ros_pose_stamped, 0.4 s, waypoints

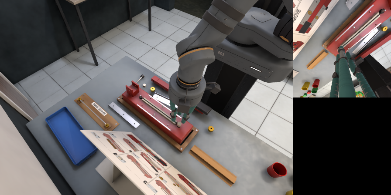R 419 -10 110, -1 0 -100, -1 -100 1, 27. Base. Camera 724 129 665, -42 -42 -80, -68 74 -3
pose: {position: {x: 0.4195, y: -0.0097, z: 0.1104}, orientation: {x: 1.000, y: -0.003, z: -0.005, w: 0.003}}
gripper: {position: 0.0266}
base: {forward: 0.0000, left: 0.0000, turn_left: 0.000}

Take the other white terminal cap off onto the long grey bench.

pose: {position: {x: 0.4236, y: -0.0004, z: 0.1072}, orientation: {x: 1.000, y: -0.003, z: -0.004, w: -0.002}}
base: {forward: 0.0000, left: 0.0001, turn_left: 0.000}
